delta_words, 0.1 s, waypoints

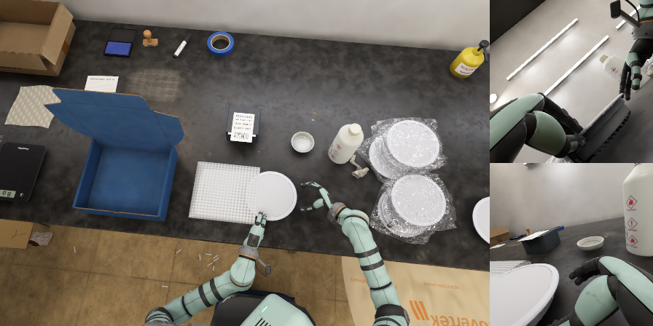R 197 1154 327, -85 51 9, 11 0 99, 70, tips 12 -2 104, 18 81 106, 3 81 105. L 56 1142 252, 24 57 79, -16 82 -54, 2, tips 13 -30 104, 18 -44 106, 4 -45 104. Base. Camera 1185, 0 93 37, 100 0 0

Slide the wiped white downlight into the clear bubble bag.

R left 15 down 5 away 3 tipleft 2 close 1t500501500i500499500m500499500 L left 6 down 3 away 1 tipaway 0 close 2t507467482i497522488m500509495 B500500501
